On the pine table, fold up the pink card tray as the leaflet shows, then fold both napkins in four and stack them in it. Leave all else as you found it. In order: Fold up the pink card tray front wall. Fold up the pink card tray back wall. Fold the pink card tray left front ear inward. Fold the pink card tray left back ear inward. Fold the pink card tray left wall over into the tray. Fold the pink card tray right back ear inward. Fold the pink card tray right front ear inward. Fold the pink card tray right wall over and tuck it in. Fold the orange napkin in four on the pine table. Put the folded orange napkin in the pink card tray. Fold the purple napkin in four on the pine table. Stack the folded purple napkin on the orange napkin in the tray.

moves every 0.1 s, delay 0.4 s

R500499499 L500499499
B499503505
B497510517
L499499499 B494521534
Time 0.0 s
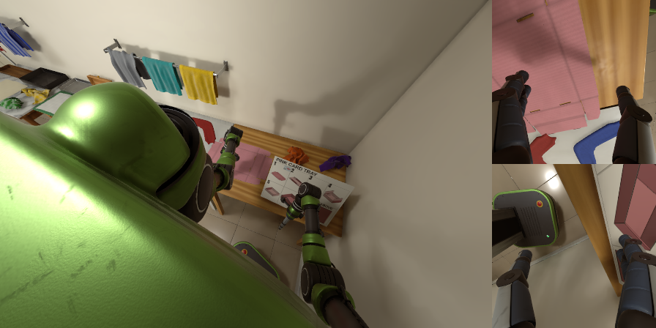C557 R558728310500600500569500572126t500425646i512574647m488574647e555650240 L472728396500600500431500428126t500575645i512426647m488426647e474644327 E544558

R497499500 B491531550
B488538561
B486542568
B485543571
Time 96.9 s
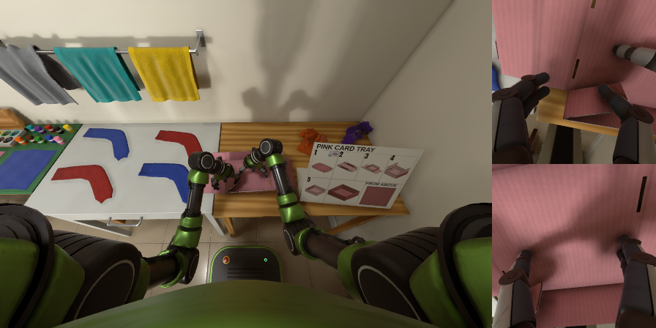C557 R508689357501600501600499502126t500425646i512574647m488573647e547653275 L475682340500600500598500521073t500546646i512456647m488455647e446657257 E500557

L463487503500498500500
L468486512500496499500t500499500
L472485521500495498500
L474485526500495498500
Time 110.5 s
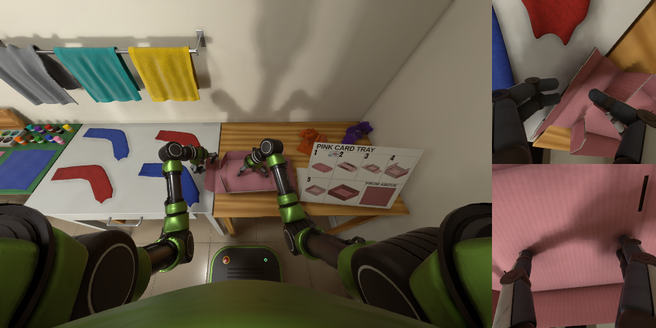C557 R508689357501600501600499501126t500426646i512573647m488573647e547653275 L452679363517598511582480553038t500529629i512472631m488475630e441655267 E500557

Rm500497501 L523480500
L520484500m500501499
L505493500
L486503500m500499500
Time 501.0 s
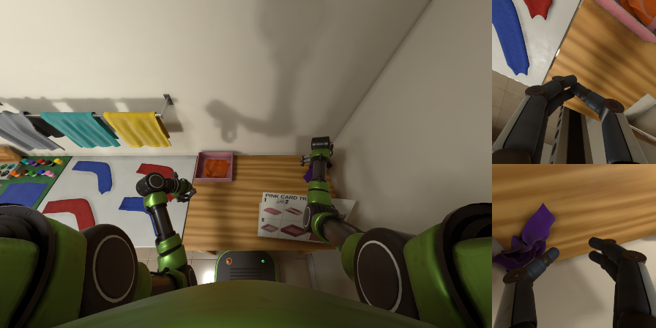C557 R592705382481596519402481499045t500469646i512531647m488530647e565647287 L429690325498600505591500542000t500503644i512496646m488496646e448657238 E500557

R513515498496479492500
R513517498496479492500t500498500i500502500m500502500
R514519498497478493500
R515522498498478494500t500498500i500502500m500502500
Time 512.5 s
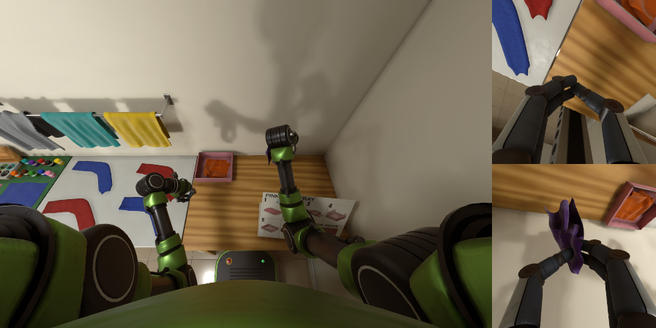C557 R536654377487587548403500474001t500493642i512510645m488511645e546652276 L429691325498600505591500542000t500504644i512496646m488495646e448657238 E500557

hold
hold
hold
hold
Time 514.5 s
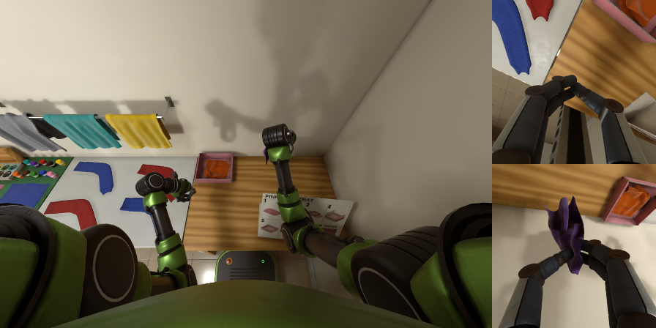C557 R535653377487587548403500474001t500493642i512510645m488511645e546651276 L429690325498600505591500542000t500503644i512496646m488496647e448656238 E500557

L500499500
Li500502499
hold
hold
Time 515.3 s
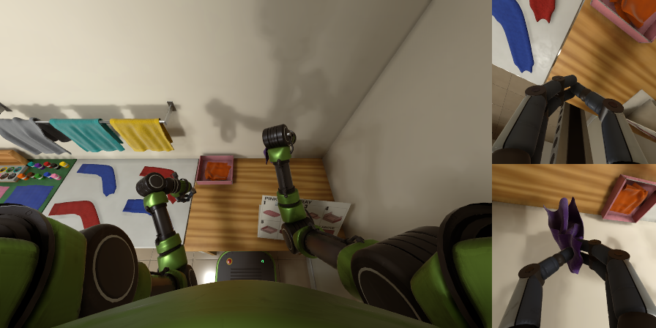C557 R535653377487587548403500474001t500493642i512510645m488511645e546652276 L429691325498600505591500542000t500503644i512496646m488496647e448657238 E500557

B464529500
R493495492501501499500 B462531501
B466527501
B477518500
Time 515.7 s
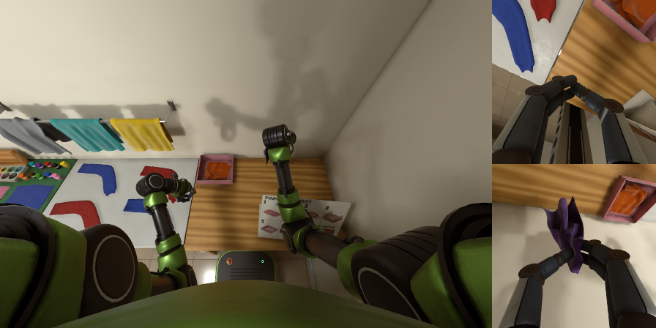C557 R534654375486587548403499474001t500493642i512510645m488511645e542652271 L428691324497600504591501542000t500503644i512496646m488496646e444657234 E500557

B491509500
B499511500
B498523500
B494538499
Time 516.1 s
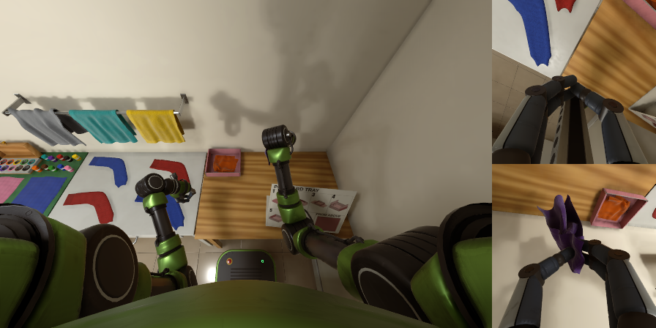C557 R536652377488586549403501475001t500493642i512510645m488511645e548652278 L430690326498600505591499542000t500503644i512496646m488495646e450657240 E500557

B490547499
B489549500
B490544500
B494531500
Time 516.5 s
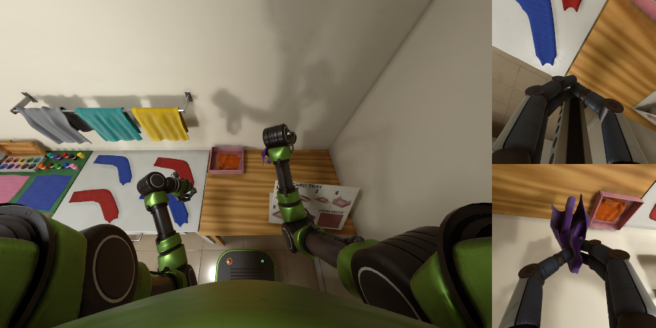C557 R533654376486587548403499475001t500493642i512510645m488511645e538652273 L427690324496600504591502542000t500503644i512496646m488495646e440657236 E500557

B497514499
hold
hold
hold
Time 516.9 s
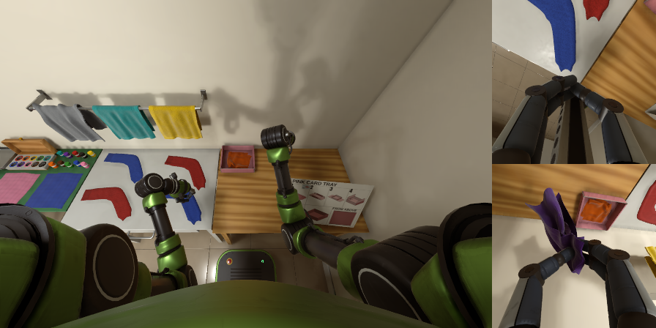C557 R536652377488586549403501475001t500493642i512510645m488511645e549652278 L431691326499600505591499542000t500503644i512496646m488495646e451657240 E500557

Li500501500
hold
hold
hold
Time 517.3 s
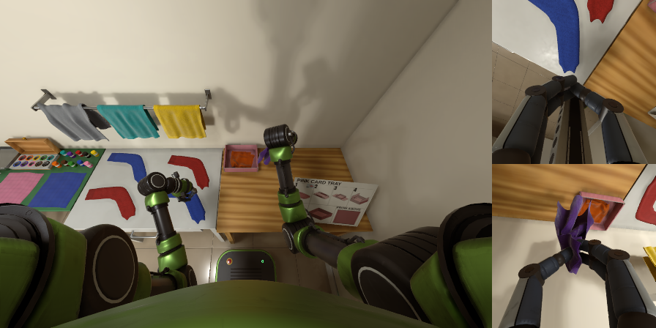C557 R535654377487587548403499475001t500493642i512510645m488511645e544652275 L429690325497600504591501542000t500503644i512496646m488495646e446657237 E500557

hold
hold
Li500502499
hold
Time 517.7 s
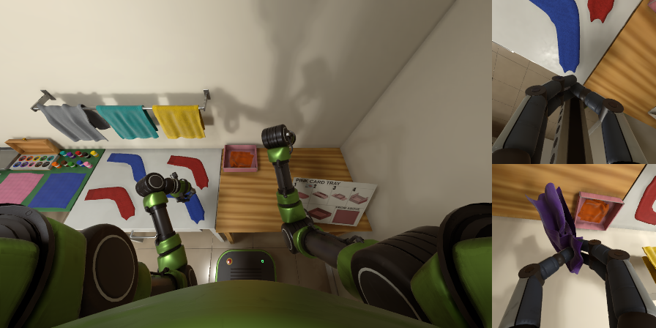C557 R535653377488587549403500475001t500493642i512510645m488511645e546652276 L429691325498600505591500542000t500503644i512495647m488495646e449657239 E500557

hold
hold
hold
hold
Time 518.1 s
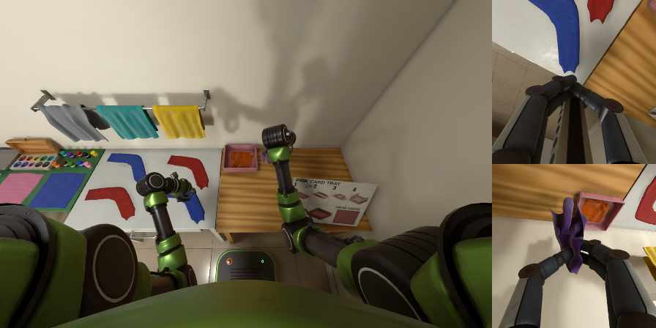C557 R535653377487587548403500475001t500493642i512510645m488511645e545652276 L429691325498600505591500542000t500503644i512495647m488495646e447657238 E500557

hold
hold
hold
hold
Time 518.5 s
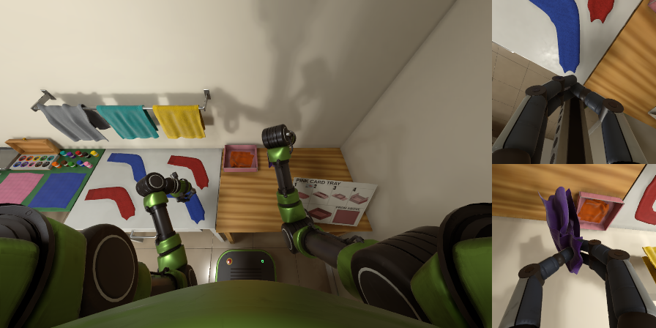C557 R535653377488587548403500475001t500493642i512510645m488511645e546652276 L429691325498600505591500542000t500503644i512496647m488495646e448657239 E500557

R500499499500501501500
R497501499500505505500 L497500500
R493503499500510511500 L495501502
R490504500500514515500 L491502504
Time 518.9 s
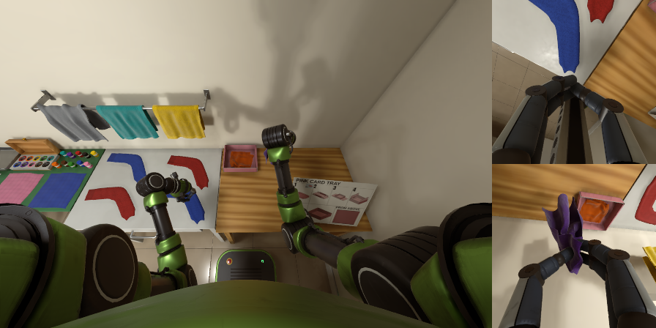C557 R535653377487587548403500475001t500493642i512510645m488511645e546652276 L429691325498600505591500542000t500503644i512496647m488495646e448657238 E500557

R488505500500516517500 L489502506
R487504500499516517500 L487502507
R487505499499516517500 L486503507
R487504499499516517500 L485504507
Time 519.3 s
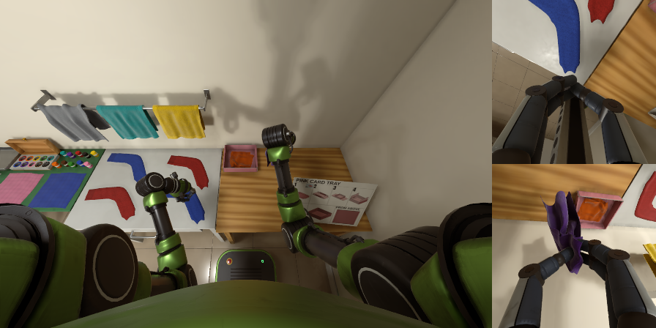C557 R534654377486586549402496479001t500493642i512510645m488511645e546652276 L429691326498600505591500542000t500503644i512496647m488495646e448657239 E500557

R487505499499517518500 L484503508
R487504499500517518500 L484503508
R486504499500517518500 L484503508
R486504499500516517500 L484504508
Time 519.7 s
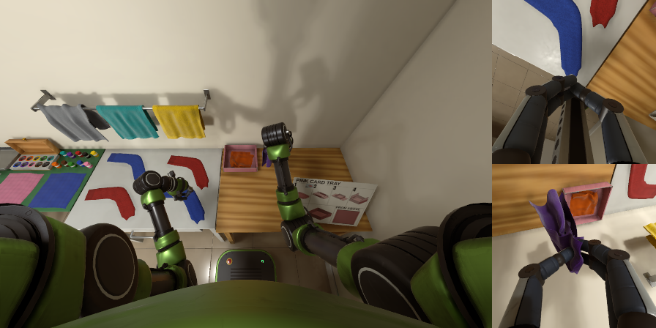C557 R529655377478583552403475498000t500493642i512510645m488511645e545651278 L424692328498600505591500542000t500503644i512496647m488495646e446657243 E500557

R485504499499516518500 L484503508
R485504499499516518500 L486503507
R485505499499516518500 L487502507
R484505499501517517500 L489503505
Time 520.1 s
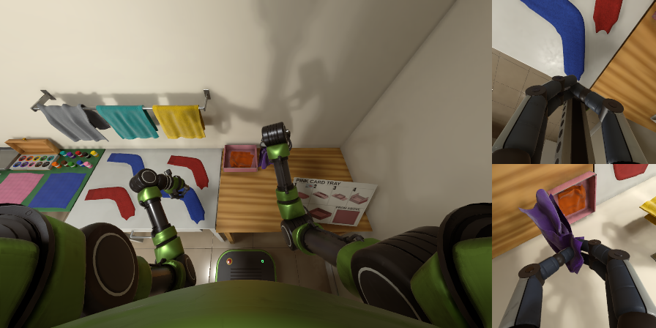C557 R524657377473578557411457516000t500493642i512510645m488511645e545651278 L419693331498600505591500542000t500503644i512496647m488495646e444657247 E500557

R484505499502518515500 L490502504
R483504499503519514500
R482504499504519513500 L497500501
R481504499505519513500
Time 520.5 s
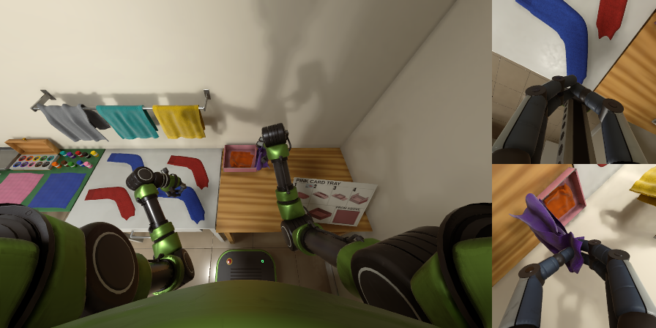C557 R519658378468572561425441531000t500493642i512510645m488511645e545651277 L414695333498600505591500542000t500503644i512496647m488495646e442657251 E500557

R481505499505520512500
R481505499505520512500
R480505499505520512500
R480504499506520512500
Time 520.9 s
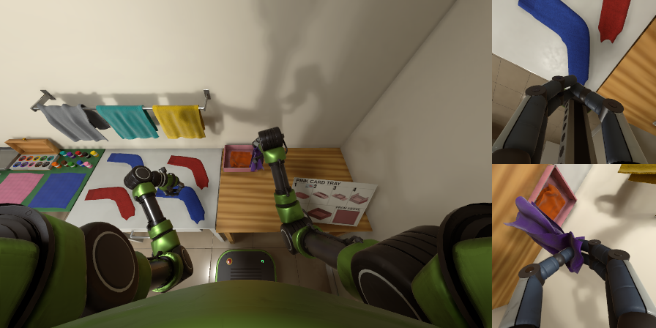C557 R514660378472565570443430542000t500493642i512510645m488511645e545652274 L412695335498600505591500542000t500503644i512496647m488495646e441657252 E500557

R480504499506520512500 Lm500502499
R480503500506520512500
R480502500506520512500
R480502499505520512500
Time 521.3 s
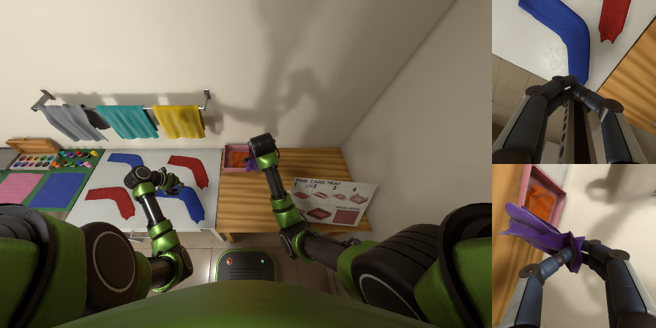C557 R507661378480558579463421549000t500493642i512510645m488511645e543653271 L412695335498600505591500542000t500503644i512496647m488495646e441657252 E500557

R481501499504520512500
R482500499502520513500
R482499499498520513500i500488495
R482499499495519514500
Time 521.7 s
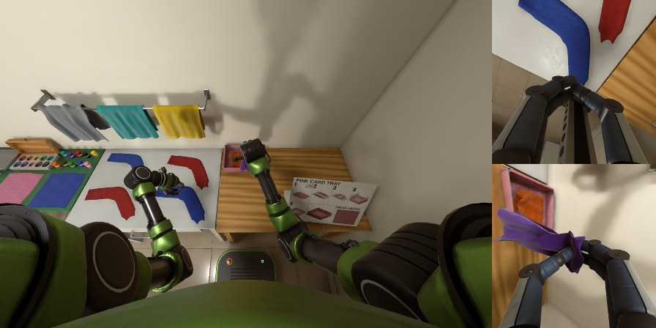C557 R501662379491551586484414549000t500493642i512510645m488511645e541653270 L412695335498600505591500542000t500503644i512496647m488496646e441657252 E500557

R482499499494519514500
R482499499493518514500
R482499499493518514500
R482498499493518514500
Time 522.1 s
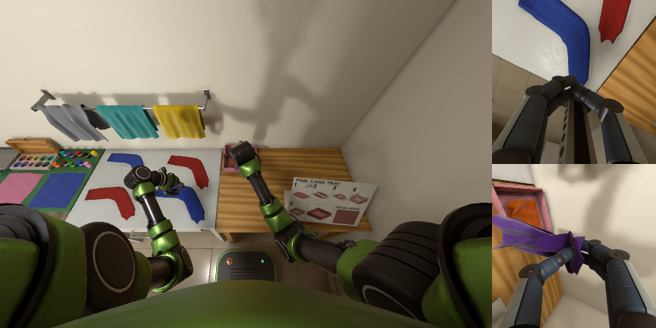C557 R496663379502549587504413548000t500493642i512510645m488511645e539652271 L412695335498600505591500542000t500503644i512496647m488496646e441657252 E500557

R483498500493519513500
R484498500493519513500
R484498500493518514500
R486498499493518514500 Lt500500499
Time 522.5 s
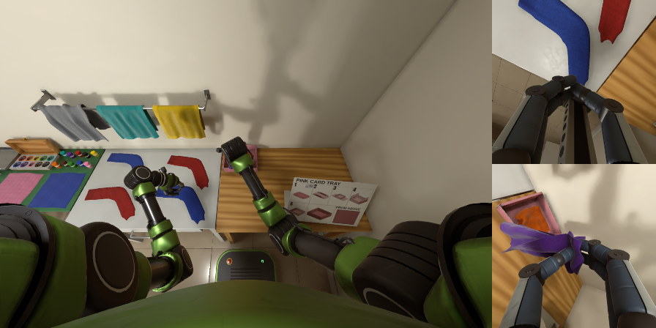C557 R490663379512556582528419551000t500493642i512509645m488511645e534650276 L412695335498600505591500542000t500503644i512496647m488496646e441657252 E500557

R487498499494518514500
R488498499494519514500
R489499499494519514500 Lt500499500
R490498500495518515500 Lt500499500
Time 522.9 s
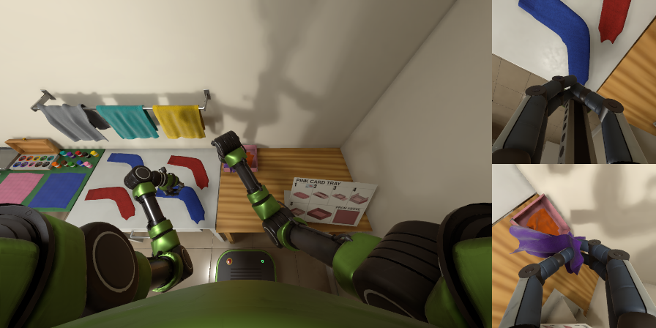C557 R484663379520565573552430549000t500493642i512509645m488511645e529646282 L412695335498600505591500542000t500503644i512496647m488496646e441657252 E500557

R491498500497518515500m500487495
R492499499498518516500
R493499499499518516500
R493499498499518516500m500487494
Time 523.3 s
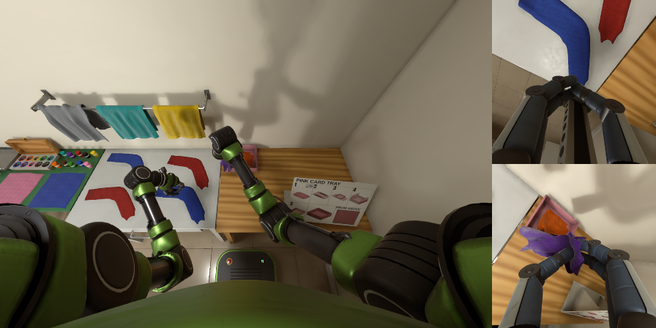C557 R480663379524573564571442540000t500493642i512509645m488511645e526643286 L412695335498600505591500542000t500504644i512496646m488496646e441657252 E500557

R493498498500518515500
R493498498500518515500
R494499498500518516500
R495499498499518516500
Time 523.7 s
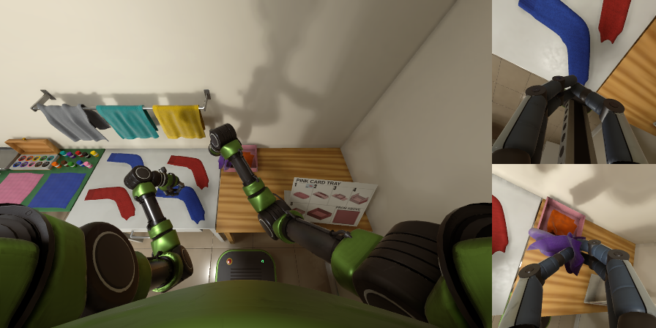C557 R477663379523579557586456526000t500493642i512509645m488511646e526643286 L412695335498600505591500542000t500504644i512496646m488496646e441657252 E500557

R496499498499518516500
R496499498499519516500
R497499498500519516500
R497499498500518515500
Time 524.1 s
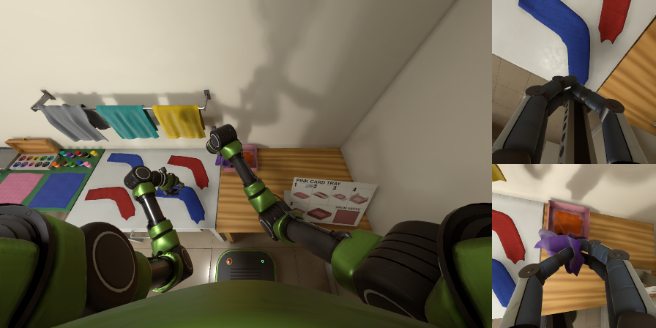C557 R475662379520583552596472507000t500493642i512509645m488510645e527644285 L412695335498600505591500542000t500504644i512496646m488496646e441657252 E500557

R498498497500517515500
R499499498500512511500
R500499498
R501499499500503502500
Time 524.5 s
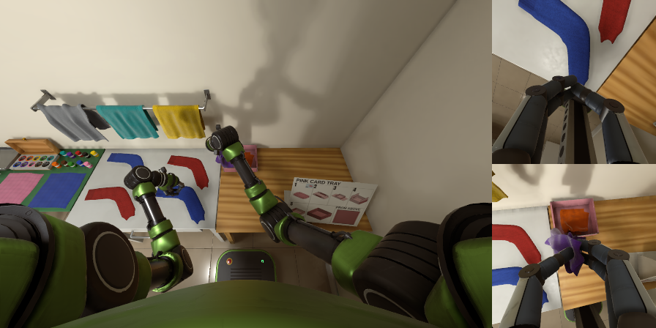C557 R473663378516586548599487490000t500493642i512509645m488510645e528645284 L412695335498600505591500542000t500504644i512496646m488496646e441657252 E500557

Lt500499500
hold
hold
hold
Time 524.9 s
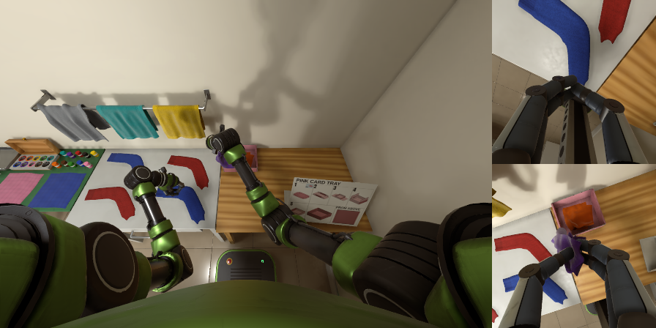C557 R472663378512588546597500475000t500493642i512509645m488510645e529646283 L412695335498600505591500542000t500504644i512496646m488496646e441657252 E500557

hold
R503499498 L503498499
hold
hold
